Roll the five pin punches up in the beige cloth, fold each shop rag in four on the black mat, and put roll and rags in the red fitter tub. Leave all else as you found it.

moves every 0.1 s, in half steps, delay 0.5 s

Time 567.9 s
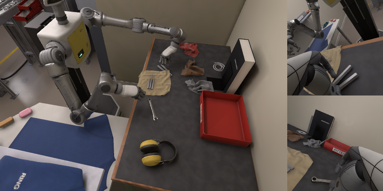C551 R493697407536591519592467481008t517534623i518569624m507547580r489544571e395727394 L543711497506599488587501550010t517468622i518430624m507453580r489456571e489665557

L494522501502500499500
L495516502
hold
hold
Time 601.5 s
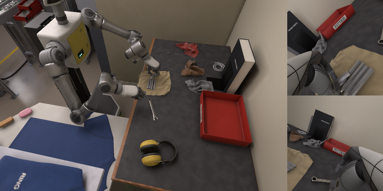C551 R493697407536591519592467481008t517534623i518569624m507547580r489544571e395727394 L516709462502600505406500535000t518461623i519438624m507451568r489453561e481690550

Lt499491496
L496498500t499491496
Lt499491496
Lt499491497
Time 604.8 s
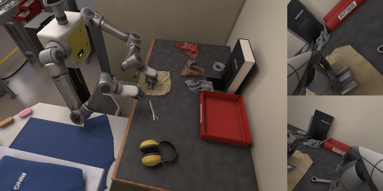C551 R493697407536591519592467481008t517534623i518569624m507547580r489544571e395727394 L513717453501599512400500509003t517463622i519436624m507451568r489453561e480686537

Li500501500m500500507r500501506
Lm500501506r500501505
Lr500502504
L499496503m499500502
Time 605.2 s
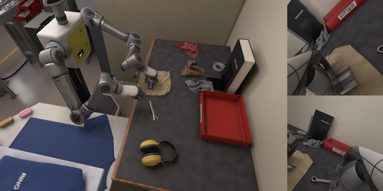C551 R493697407536591519592467481008t517534623i518569624m507547580r489544571e395727394 L513717453501599512400500509006t517465622i518433624m507452571r489454563e480686537

L499490503m499500502
L499482503
L496470502m500500501
L497462503
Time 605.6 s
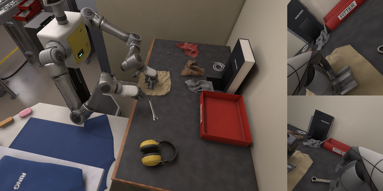C551 R493697407536591519592467481008t517534623i518569624m507547580r489544571e395727394 L513717453501599512400500509005t517465623i518434624m507453578r489456570e480686537

L496456515497500499500
L493454527494502496500
L490460540489504490500
L488468550483506488500e509506564
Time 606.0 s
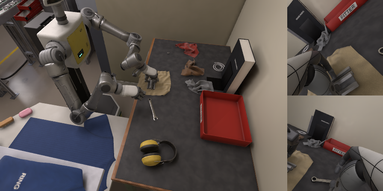C551 R493697407536591519592467481008t517534623i518569624m507547580r489544571e395727394 L513713453501599512400500509005t517465623i518434624m507453580r489457571e481684537

L486472555483506488500
L484472556483506488500
L484474556483506488500
L486476555483506488500
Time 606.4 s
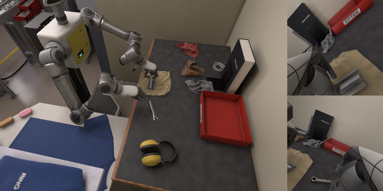C551 R493697407536591519592467481008t517534623i518569624m507547580r489544571e395727394 L512705458505600507401504511005t517465623i518434624m507453580r489457571e482683542

L488478550484504490500
L490482540488504492500
L492488530492504493500
L495490522496502495500
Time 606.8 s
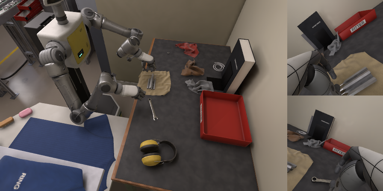C551 R493697407536591519592467481008t517534623i518569624m507547580r489544571e395727394 L509699469515599493402516514005t517465623i518434624m507453580r489457571e483686558

L496494511497500499500
hold
hold
hold
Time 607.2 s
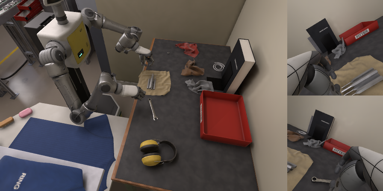C551 R493697407536591519592467481008t517534623i518569624m507547580r489544571e395727394 L507695478522596483404525516005t517465623i518434624m507453580r489457571e481689570

L497498503
Lt499503503i500495504m500500505r500500501
Lt497515510i498480511m499498521r500502514
Lt494532512i503465512m498477545r499489542
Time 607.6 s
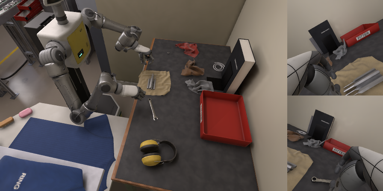C551 R493697407536591519592467481008t517534623i518569624m507547580r489544571e395727394 L507694478522596482404525515005t517465623i518434624m507453580r489457571e481689571

Lt493538508i505462506m499442549r498459557
Lt495531501i507475500m499444533r499433545
Li505488498m502462511r501441519
Lt499507498m502481500
Lr501488498
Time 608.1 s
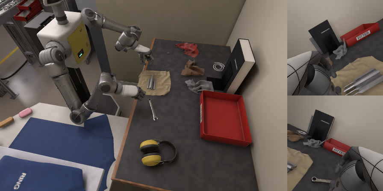C551 R493697407536591519592467481008t517534623i518569624m507547580r489544571e395727394 L507694478522596482404525515030t514479632i517413636m506451602r489459587e481689572

hold
Rt499497503i500505505m500500505r500500501
Rt497485510i498518511m499504522r500498514
Rt494469512i503533512m498526545r498511542
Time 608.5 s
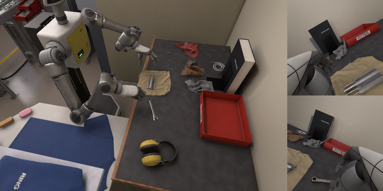C551 R493697407536591519592467481008t517534623i518569624m507547580r489544571e395727394 L507694478522596482404525515102t509509633i525388635m506394636r489391632e481689572

Rt493463507i505535505m498550547r497541558
Rt495470501i504523500m500560532r498568545
Ri505509499m502542511r500560519
Ri503504499m502521501r502533501
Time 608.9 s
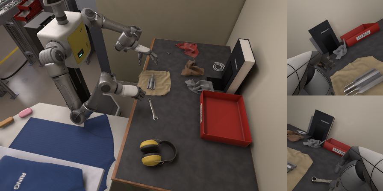C551 R493697407536591519592467481015t516530626i517575630m506546587r489543574e395727394 L507694478522596482404525515104t509510633i525387635m507388635r489387631e481689572

Rm501507500r502511498
L498500501499500498500t501496501i500503501m500502501r500502500
L495504502498502496500t501492501i500507501m500506501r500506500
L490508507498502495500t502490500i500510500m500509500r500509500
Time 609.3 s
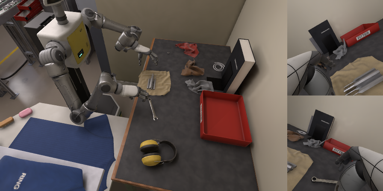C551 R493697407536591519593467481100t509492634i522610635m505605636r487602633e395727394 L507694478522596482404525515104t509510633i525387635m507388635r489387631e481689572

L486512508498502490500t502489500i500511500m500511500r500510500
L482518508498504486500t502490500i500509500m500511500r500510500e490512522
L476524511497506484500t502490500i500510500m500511500r500511500
L473528512496506482500t502489501i500510500m500511500r500511500
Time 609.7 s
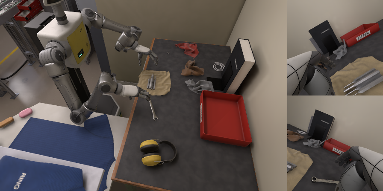C551 R493697407536591519592467481104t509490633i524612635m506612636r489613632e395727394 L507695478523596482405526516100t509506634i525391636m507390636r489389631e480690572

L473530512495506480500t501491500i500510499m500510499r500511500
L470530511495506480500t500497500i500501500m500501500r500505500
L470532511495506480500t500502500i500501500m500501500r500501500
L473532512495506480500t500500499i500502500m500502500r500501500e477522531
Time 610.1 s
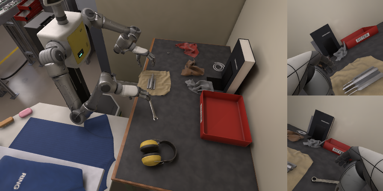C551 R493697407536591519592467481104t509490633i524612635m506612636r489613631e395727394 L504699480532592479408536518073t511493634i525404636m507404636r489402631e478693577

L473532512495506480500t500498500i500502500m500501500
L473530512495506480500t500493500i500504500m500502500
L476526509496506482500t500498500i500501500m500502500
L479522507498504486500t500497500i500502500m500502500
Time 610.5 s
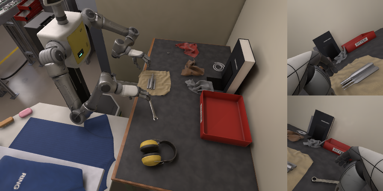C551 R493697407536591519593467481104t509490633i524612635m506612636r489613631e395727394 L498705482545586475416550520060t512487634i525410635m507410635r489412631e473700583

L485516507498504490500t500502500i500499500
L489512505499504494500
L493506503
hold
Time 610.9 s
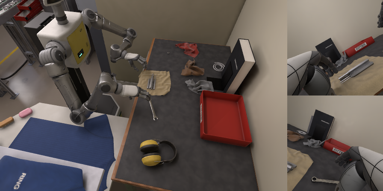C551 R493697407536591519593467481104t509490633i524612635m506612636r489613631e395727394 L493711484556577470425563522053t513483634i525414635m507413635r489413631e467705588

L498498501
hold
Li500501500
hold
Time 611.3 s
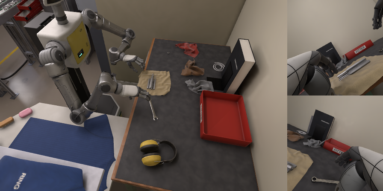C551 R493697407536591519592467481104t509490633i524612635m506612636r489613631e395727394 L491714485560574468429567523054t513484634i525413635m507414635r489413631e465707591

hold
R501498506499500498500e501498497
R507496515497504497500e504492489
R513492525495506498500e510484482
R518492534492508497500e512476477
R519492542489510494500e511472471
R516494550489510490500e510468465
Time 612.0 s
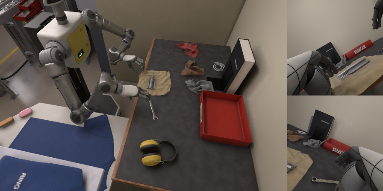C551 R493697408537591518592466481104t509490633i524612635m506612636r489613631e395727394 L491714485559574468429567523054t513485634i525414635m507414635r489413631e465707591

R514498555487508486500e510462460
R510504559486506484500e510458458 L496498502499500498500
R500510564488502483500e509454456
R492518565491498480500e503450454
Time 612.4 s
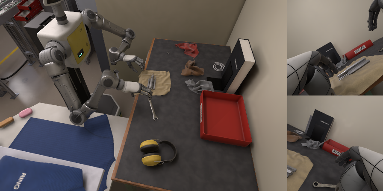C551 R497696414540591510590463477104t509490633i524612635m506612636r489613631e397722389 L491714485559574468429567523054t513485634i525414635m507414635r489413631e465707591

R482526561493496479500e499448454
R473532556494492483500e499446454
R463538550495488485500e494448459
R459542541499486487500e491450460
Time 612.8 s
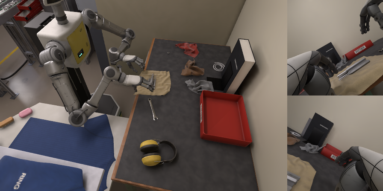C551 R500697426550586499584451477104t509490633i524612634m506612636r489613631e399713380 L491714485560574468430567523054t513485634i525414635m507414635r489413631e465707591

R457540535500484491500e490452465
R455538527500484496500e490456469
R458532519501486497500e491462476
R466524513502490499500e494470481
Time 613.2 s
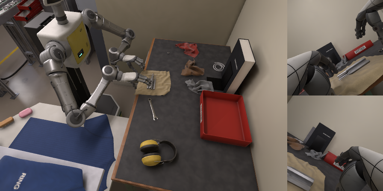C551 R495703438563578496577438484104t509490633i524612634m506612636r489613631e399702371 L491714485560574468430567523054t513485634i525414635m507414635r489413631e465707591

R477514508503494501500e497480488
R489508505e499488494
R497502503501498502500e501494497
hold
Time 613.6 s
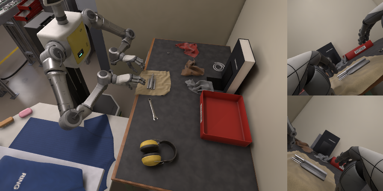C551 R486711444567574503574433492104t509490633i524612634m506612636r489613631e397694365 L491714485560574468430567523054t513485634i525414635m507414635r489413631e465707591

R498498501
hold
hold
R499500503498500496500t500503501i500496501m500499500r500499500 L500500500499500498500
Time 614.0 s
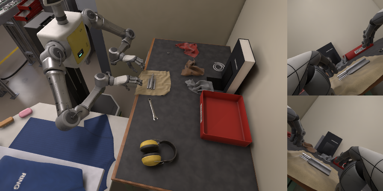C551 R483714445567574506574433493104t509490633i524612634m506612636r489613631e396691363 L491714485560574468430567523054t513485634i525414635m507414635r489413631e465707591

R499504503497500493500t501507501i500492501m500495500r500496500 L499504498499500494500
R499508503496500491500t502510501i500489501m500492500r500492500 L498510496500500491500e503500497
R500510504495500489500t502511500i501489500m500490500r500490500 L498512496501500488500
R500512504495498489500t501509500i501490500m500489500r500489500 L498510496500500487500
R500512504494498487500t501509500i500489500m500489500r500489500 L498512496500500487500
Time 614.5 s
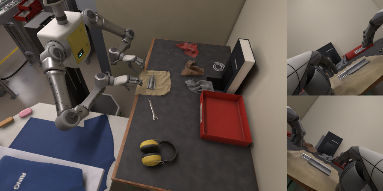C551 R483714445567574506574433494104t509491633i524611635m506612636r489613631e396691363 L491714485560573468430568523054t513485634i525414635m507414635r489413631e464707591

R498512505494500487500t501509500i500489500m500489500r500489500 L498512496500500487500
R500514504495500489500t502509500i500489500m500489500r500489500 L498512496500502487500
R502514504495500489500t501509500i500496500m500489500r500489500 L498514496499502487500
R499516503497498488500t501509500i500495500m500495500r500495500 L499516498498500490500r500502500
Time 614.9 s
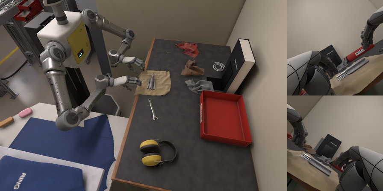C551 R483716446573569503569427496080t511503634i525597635m506601636r489602631e395695364 L491716483566568468436573523054t513485634i525414635m507414635r489413631e464708590

R499518503498498490500t500502500m500495500r500495500e498508505 L499520498498500492500t500499500m500501500
R503520501498500492500t500503500m500497500r500497500e502508505 L499522498498500492500
R506520499501500493500m500498500 L504520500497500493500
R508518498501500493500t500507499i500496499m500498499 L509518500497500493500t500499500i500502500m500502500r500502500
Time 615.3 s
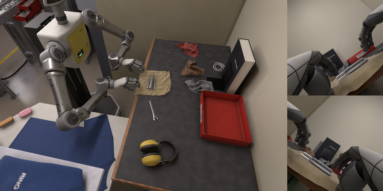C551 R484719446579562501562421500056t513514634i525585636m506588636r489588631e394699366 L491719482572561468444579524054t513485634i525414635m507414635r489413631e463710589

R513510499500500491500t500501500i500499500m500499500 L513510500497500493500t500498500m500501500
R515504500499500494500m500499500 L517504499497500493500t500493500i500504500m500502500r500503500e510492498
R514502498500500496500t500498500 L514500498498500495500t500498500i500502500m500503500
R510500498500500496500 L511500499t500498500i500502500m500502500
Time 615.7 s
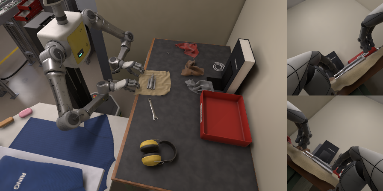C551 R485724446583556501556417500047t513519634i525582636m506583636r489583631e393701367 L493724482576555467449583522053t513484634i525414635m507415635r489414631e461712589

L504498500499500498500t500494499i500504499m500503499
Lt500499500i500501500m500501500
Lt500501500
hold
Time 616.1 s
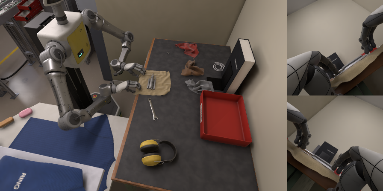C551 R488725446585552501552415500045t514520634i525581636m506582636r489583631e394703369 L496725481579551466453586520046t514480634i525418635m507417635r489417631e462711588

Lm500499500
hold
hold
R498496501t500503500i500497500m500497500r500497500 L498496501t500497500i500503500m500503500r500503500
R498492501t500505499m500498499r500494500 L496494502t500495500m500502500r500506500
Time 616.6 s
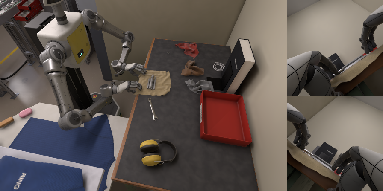C551 R489725445586551501551414500045t514520634i525581636m506582636r489583631e394703369 L497725481579551466453586520045t514480634i525419635m507419635r489418631e462711588

R496492502t500501500i500499500m500499500r500499500 L496492502t500499500i500501500m500501500r500501500
R496492502i500497500m500497500r500497500 L496492502t500497500i500503500m500503500r500502500
R496494502499500503500i500495500m500496501r500495500 L496492502501500502500t501496500i500505500m500505500r500504500
R496492502m500495500 L495492502t501496500m500506500
R495492502501500502500i500494500m500495500r500494500 L495492502501500502500t501496500i500505500m500505500r500505500
R495492502501500502500i500494500m500494500r500495500 L496494502501500502500t501496500i500505500m500505500r500505500
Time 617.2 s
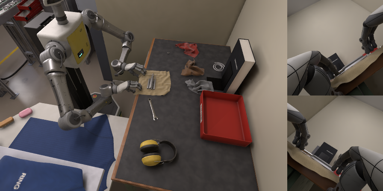C551 R489724445586551501551414500040t514523634i525579636m506579635r489579631e394702369 L496724481579551466453586520040t514477634i525421635m507420635r489422631e462711588

R496494502i500494500m500495500r500495500 L496494502501500502500i500505500m500505500r500505500
R497494503i500494500m500494500r500494500 L496494502t501497500i500505500m500505500r500505500
R497494503499500503500t500502500i500498500m500497500 L496494502t501496500i500505500m500505500r500505500
R495494502t501510499i499495499m500497499 L495494502501500502500m500504500
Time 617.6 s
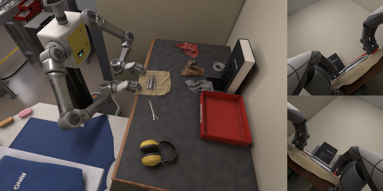C551 R488723445585553501553415500037t514521634i525574636m506575636r489573631e394702368 L496723481578552466452585521031t515473634i525426635m507426635r489426631e462711589

R495494502t500503500i500499500m500498500 L495494502t501496500m500503500
R496494502501500502500t501504500i500497500m500496500r500498500 L495494502499500503500t501496500i500503500m500503500r499503500
R496494502500500504500t501503500i500496500m500496500r500495500 L496496502500500504500i500505500m500505500r499505500
Rt501505501i500495500m500495500r500494500e507490497 L496496502502500504500t501496500i500505500m500505500r500505500
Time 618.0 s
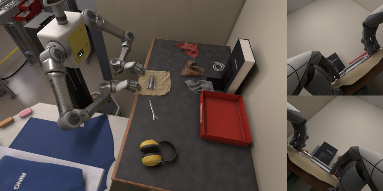C551 R488722446584554501554416501029t514522634i525567636m506568636r489566632e394701368 L495722481578553466451585521019t515469634i525433636m507433635r489433631e463711589

R496496502t501505500i500495500m500495500r500494500 Lt501496500i500506500m500505500r500505500
Rt501505500i500495500m500495500r500494500 Li500506500m500505500r500505500
Rt501506500i500495500m500495500r500494500 Lt501496501i500506500m500505500r500505500
Ri500494500m500495500r500494500 Li500506499m500505500r500505500
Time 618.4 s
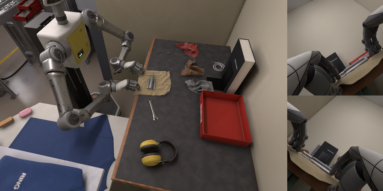C551 R487721446583556501556417501020t515527634i525563636m506564635r489564632e394701367 L494722481576555467449583521012t516465634i525436636m507436635r488436631e462711589

Rt501505500i500494499m500495500r500495500 Lt501496500i500506499m500505500r500505500
Rt501505500i500495499m500495500 Lt501494500m500506500r500505500
Rt501505500m500495500 Lt501492499
Rt501505500 Lm500503498
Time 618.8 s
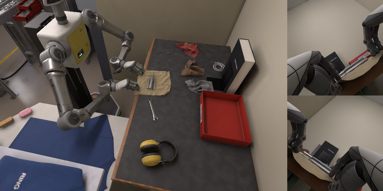C551 R487721446583556501556417501008t516534634i525557636m506558635r489557632e394700367 L494721481576556467449583522001t517461634i525443636m507443635r488442631e462710589

Rt501506500m500497499 Lt502487496i498506498m499507497
Rt501507500 Lt502488496i498507498
Rt501507499 Lt501488496
Rt501507498i499496498m500496498 Lt502488496
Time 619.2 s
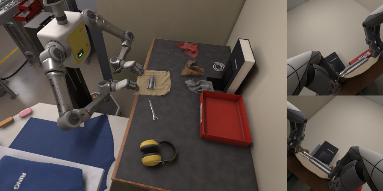C551 R487721446583556501556417501000t517538635i526553636m506554636r489552632e394700367 L494721482576556467449583522000t517460636i526446636m507444638r489448632e463710589

Rt501511496i498493497m500495497 Lt502487496
Rt501511496 Lt502485495i498507497m500508496
Rt501511497 Lt502484495i497508497
Rt501510497m499495498 Lt502483495
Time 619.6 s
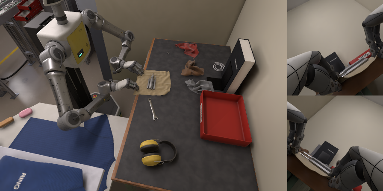C551 R487721446583556501556417501000t517541636i526554636m506554637r489552632e394700367 L494721481576555467449583522000t517459636i526446636m507444638r489448632e463710589

Rt501510497 Lt502486495i497508497
Rt501510497 Lt502488497i498506498m498507497
Rt501510497
Rt501510497 Lt502487496i499507498
Rt501510497 Lt502488496
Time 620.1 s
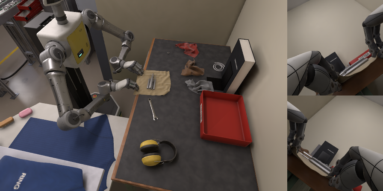C551 R487721446583556501556417501000t517542635i526554635m507554636r489552632e394700367 L494721482576555467449583522000t517459636i525446636m508444638r489448632e463710589

Rt501510497 Lt502488496
Rt501510497 Li498506498
Rt501510497 Lt502487496i498506498
R501498502501500502500t501510497 L501498502501500502500t502486495i498507497m500508496
R501494502500500504500t501510497 L501496502500500504500t502484495i498508497
R503490501502500508500t501510497 L503490501502500508500t502485495
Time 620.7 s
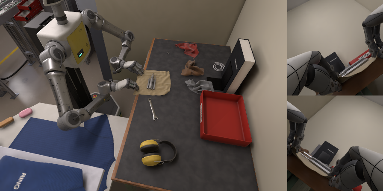C551 R487721446583556501556417501000t517542635i526554635m506554637r489552632e394700367 L494721481576555467449583522000t517459636i526446636m506444638r489448632e463710589

R503484501502500510500t501510497i498493498 L503486501502500510500t502488497i498506498m500507497
R504478500501500513500t501510497 L504480500503500512500t502488497e514484498
R506476499502500514500t501510497 L504476500502500514500t502487496e516480497
R509476500502500514500t501511497 L506476499503500516500t502488496m499505497
R507476501503500516500t501512496 L506476499503500516500t502487496i498506498
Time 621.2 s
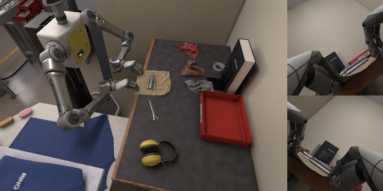C551 R487720446581558501558419500000t517542635i526554635m506553636r489552632e395699367 L494721481575557467447582522000t517459635i526446636m507445637r489448632e463710589

R508474498503500516500t501513496i497493497m500495498 L508474498505500515500t502486496i498507498
R508476498503500516500t502514495i497492497m500495497 L511476499503500516500t502485495i497508497m499505497
R511478499503500516500t502515495i497491497 L513478499502500514500t502484495m499506497
R513478500503500516500t502516494 L513478499502500514500t502483494i497509496
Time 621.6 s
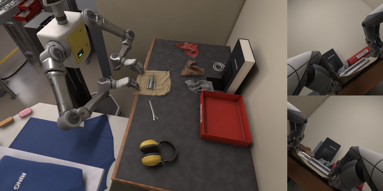C551 R488716446575566502566425499000t517542635i526553635m506552636r489552632e397694365 L495717481569565468439576524000t517459636i526447635m507446637r489449632e466706589

R514478498505502515500t502517494i497490496m499494497 L514478498503500516500t502483494i497510496
R516478497505502515500t502518494 L514478498503500516500t502483494e522472494
R516480497503500516500t502517494 L515480500503500516500t502483494e520472495
R517482499503500516500t502516494i497491496 L517484499503500516500t502483494e517474494
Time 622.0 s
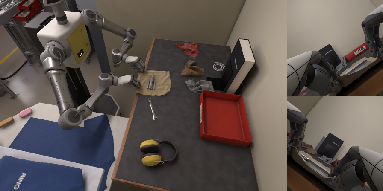C551 R490712445566575504575434497000t517542635i525553635m507552636r489552632e401689364 L498712481560574470430567526000t517458635i526446636m506447636r489449632e469703588

R517484499503500516500t502517494i497490496 L517484499503500516500t502483494e515476495
R516486497503500516500t502520492i496488495m499493496 L516484497503500516500t502481494i497511496m500506497e515476495
R516486497500500515500t503523491i496486494m499492496 L516486497503500516500t502478492i497513495m500507496e515476495
R518488496500500515500t503524490 L519488498505500515500t503475490i497515494m500508496e515474495
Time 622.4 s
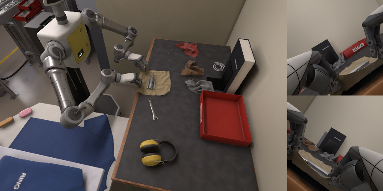C551 R494708444555583507583445495000t517543635i525553635m506553636r489552632e406682363 L501708480549583472422556528000t517457635i525445636m506447636r489449632e473698587

R517490499502500514500t503525489i496485493m500492495 L517490499504500514500t503474489i496516493m499509495e514478496
R514490498503500512500t503526489 L513490499503500512500t503473488e510482493
R511490499502500510500t503525489 L511492499502500508500t503475489i493512495e507486497
R504492500501498506500t502521491i497487494m500493496 L506494499501500506500t502483494i494507497m500506497
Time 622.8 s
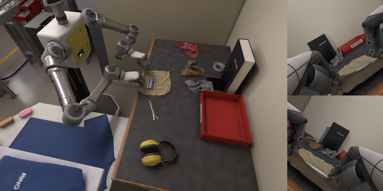C551 R497706444546588509589454494000t517543635i525553635m506552636r489552632e411674362 L504706479539588474416546529000t517457635i525446636m506447636r489449632e476692585

R501496502t502516494i498489495m500494497 Lt502484495
R500496500501500502500t501513495i498490496m500495497 Lt502484495
Rt501513495 Lt502484495i497510496
Rt501513495 L499498503t502485494
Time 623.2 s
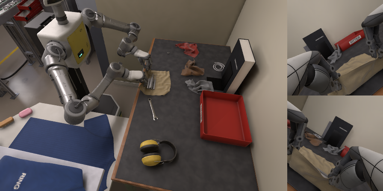C551 R501704443537592510593464493000t518545634i524553635m506552636r489552632e414668363 L508704479530592476412537530000t517457635i529448635m506447636r489449632e478688584

Rt501513495 Lt502485494
Rt501513495 Lt502485494
Rt501513495 L498498501t502485495
Rt501514495 Lt502484495
